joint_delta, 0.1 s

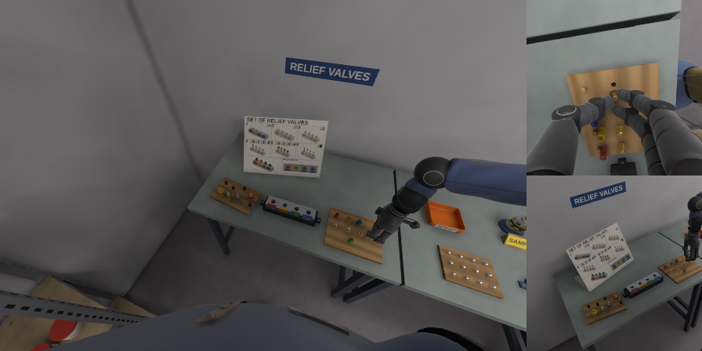R joints 89 68 -118 125 -66 -17 -11, 515 -411 65, 1 0 -100, -90 43 -1, 0, tips 0 -12 177, 15 13 179, -15 8 178. Torso joints 868. Base. Camera 131 -1 830, 64 8 -77, 12 -99 -1

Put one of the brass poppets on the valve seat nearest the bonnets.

R508445517514472511574500t500503499i500496498m500500500 T499 B500500500
